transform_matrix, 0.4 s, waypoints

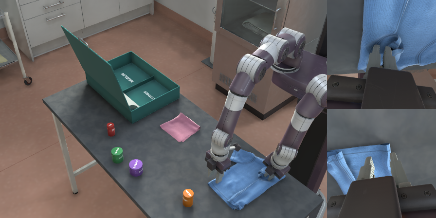R 531 -237 64, 4 -1 -100, -28 -96 0, 33. L 370 -61 30, -17 -20 -97, -26 -94 23, 10. Base. Camera 1469 156 1317, -62 -42 -66, -57 82 0
right matrix: 0.959 -0.280 0.042 0.531 -0.279 -0.960 -0.013 -0.237 0.044 0.000 -0.999 0.064; gripper: 0.033
left matrix: 0.950 -0.263 -0.166 0.370 -0.293 -0.936 -0.195 -0.061 -0.104 0.234 -0.967 0.030; gripper: 0.010
base: 0.000 0.000 0.000

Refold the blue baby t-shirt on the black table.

right matrix: 0.959 -0.280 0.042 0.530 -0.280 -0.960 -0.012 -0.237 0.044 0.000 -0.999 0.064
left matrix: 0.957 -0.262 -0.122 0.353 -0.270 -0.962 -0.049 -0.144 -0.105 0.080 -0.991 0.032; gripper: 0.009
base: 0.000 0.000 0.001
